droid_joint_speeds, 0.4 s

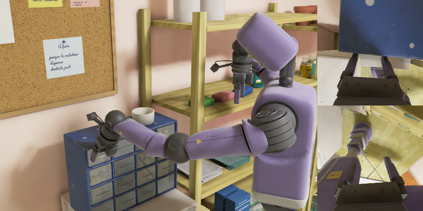R joints 105 70 -57 138 -50 115 -102, 184 -197 422, 0 0 -100, 0 -100 0, 68. L joints 69 12 -33 45 44 -72 -14, 560 118 265, 48 -24 -84, -45 -89 -1, 55. Torso joints 551. Camera -44 994 779, 39 -87 -31, -91 -41 -1

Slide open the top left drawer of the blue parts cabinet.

[0.01, 0.01, 0.01, 0.01, 0.02, 0.00, 0.01, 0.00, -0.39, 0.35, 0.07, 0.92, 0.03, -0.31, 0.29, 0.33, 0.000]
